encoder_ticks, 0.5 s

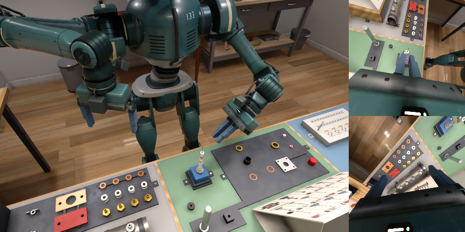R joints 130 59 -119 114 -70 89 -100, 399 -273 1142, 0 -1 -100, 50 86 -1, 110. L joints 41 29 -38 105 -100 82 -38, 446 32 1024, 1 -71 -71, -100 -1 -1, 12. Torso joints 472. Base. Camera 829 -256 1539, -69 25 -68, 34 94 0
3526,2722,698,3347,1247,3059,908,110,2515,2374,1612,3239,906,2977,1611,12,472,0,0,2048

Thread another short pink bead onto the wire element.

3526,2722,698,3346,1248,3060,907,110,2529,2334,1589,3233,875,2972,1641,8,472,0,0,2048
